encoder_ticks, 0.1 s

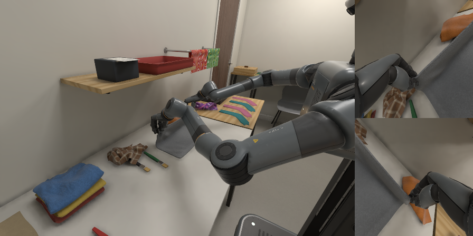R joints 56 59 -71 92 39 -41 54, 705 -200 885, 15 -1 -99, 97 22 14, 0, tips 14 43 123, 24 51 125, 6 49 123, -13 47 121. L joints 46 36 -50 85 29 -55 40, 715 105 886, 15 0 -99, -95 27 -14, 0, tips 16 -40 123, 24 -51 125, 6 -50 125, -13 -48 121. Torso joints 646. Base. Camera 260 689 1317, 46 -77 -43, -85 -52 2
2686,2715,1237,3094,2488,1582,2661,0,14,43,123,24,51,125,6,49,123,-13,47,121,2573,2458,1481,3013,2376,1426,2498,0,16,-40,123,24,-51,125,6,-50,125,-13,-48,121,646,0,0,2048

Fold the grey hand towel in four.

2631,2743,1260,3165,2377,1572,2739,0,23,81,100,22,24,111,6,39,117,-13,48,121,2515,2492,1491,3092,2316,1445,2525,0,23,-80,99,22,-23,110,6,-37,118,-13,-48,121,646,0,0,2048
